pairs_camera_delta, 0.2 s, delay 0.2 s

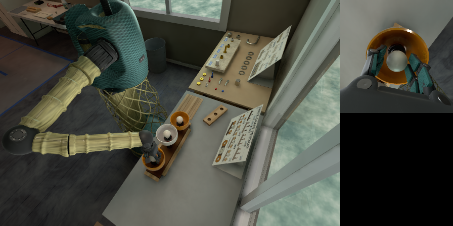R -100 270 1023, 11 61 78, -94 -19 28, 58. Base. Camera 1144, -10 -60 -80

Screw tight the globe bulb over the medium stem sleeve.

position x=-1 y=+0 z=+0 rotation rx=-5.3 ry=-29.9 rz=-38.2 | base forward=+0 left=+0 turn_left=+0.0
